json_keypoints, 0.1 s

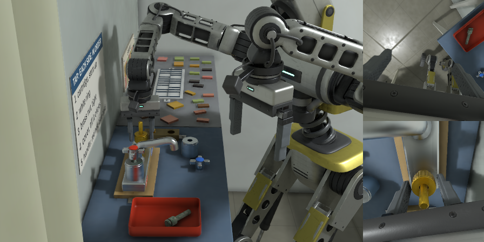R 425 -248 74, 0 0 -100, 89 -45 0, 48. L 477 292 317, 0 0 -100, 0 -100 0, 110. Base. Camera 1023 858 728, -50 -75 -43, -83 56 0
{"right": {"points": [424.2, -248.3, 194.2, 394.1, -232.7, 74.2, 455.0, -263.8, 74.3]}, "left": {"points": [477.5, 292.5, 436.5, 477.4, 227.5, 316.6, 477.4, 357.5, 316.5]}, "base": [0.0, 0.0, 0.000]}

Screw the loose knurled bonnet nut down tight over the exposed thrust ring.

{"right": {"points": [424.2, -248.4, 194.4, 391.5, -239.1, 74.3, 457.4, -257.4, 74.5]}, "base": [-0.2, 0.0, 0.000]}
